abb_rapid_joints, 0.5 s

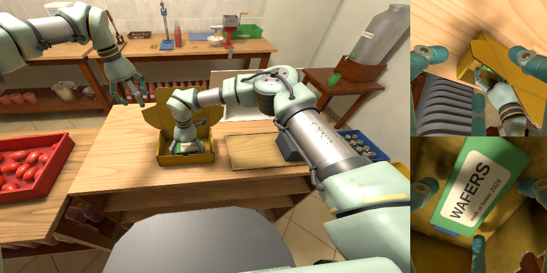R joints 95 2 -115 76 -101 80 47, 528 31 884, 0 0 -100, -100 0 0, 95, tips 0 -56 146, 48 28 146, -48 28 146. L joints 113 25 -117 58 -85 99 -30, 626 201 1084, -1 -18 -98, 90 -44 7, 75, tips 0 45 146, 39 -23 146, -39 -23 146. Torso joints 380. Base. Camera 107 -6 1414, 68 -7 -73, -9 -100 0
T_ROB_R: MoveAbsJ [95.1,2.3,-114.9,75.6,-101.1,79.8,47.5], vmax, fine, tool0;
T_ROB_R: g_MoveTo 95.1;
T_ROB_R: Set_thumb [0.0,-56.2,146.5];
T_ROB_R: Set_index [47.8,27.5,146.1];
T_ROB_R: Set_middle [-47.7,28.0,146.2];
T_ROB_L: MoveAbsJ [112.6,24.9,-117.4,58.2,-84.9,98.9,-30.0], vmax, fine, tool0;
T_ROB_L: g_MoveTo 74.7;
T_ROB_L: Set_thumb [0.0,45.3,146.4];
T_ROB_L: Set_index [39.3,-22.9,146.3];
T_ROB_L: Set_middle [-39.3,-22.6,146.4];
Set_torso [379.6];
Set_base [0.0,0.0,0.0];

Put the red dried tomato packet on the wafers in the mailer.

T_ROB_R: MoveAbsJ [101.2,3.9,-112.8,78.9,-98.5,84.2,46.0], vmax, fine, tool0;
T_ROB_R: g_MoveTo 96.0;
T_ROB_R: Set_thumb [0.0,-56.7,146.3];
T_ROB_R: Set_index [47.4,28.5,145.9];
T_ROB_R: Set_middle [-47.5,28.6,146.0];
T_ROB_L: MoveAbsJ [112.6,24.9,-117.3,58.3,-84.9,98.9,-29.9], vmax, fine, tool0;
T_ROB_L: g_MoveTo 74.5;
T_ROB_L: Set_index [38.9,-22.7,146.2];
T_ROB_L: Set_middle [-39.5,-22.5,146.3];
Set_base [0.0,-0.2,0.0];
